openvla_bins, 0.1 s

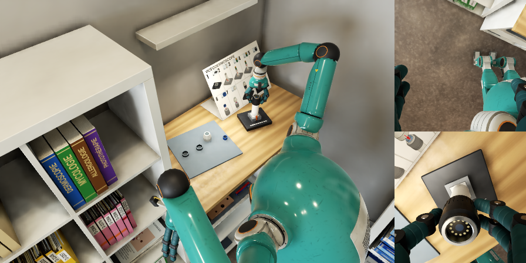R 304 -162 1496, 5 70 71, 100 -2 -4, 38, tips 0 -30 146, 12 25 147, -12 26 147. L -39 281 814, 6 69 72, 48 -65 59, 126, tips 0 75 145, 12 -74 147, -12 -74 147. Base. Camera 1120, -6 -70 -71

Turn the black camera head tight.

128 128 128 127 115 115 86 128 127 128 128 129 128 128 129 128 128 128 128 128 128 128 255 128 128 128 128 128 128 128 128 128 128 128 128
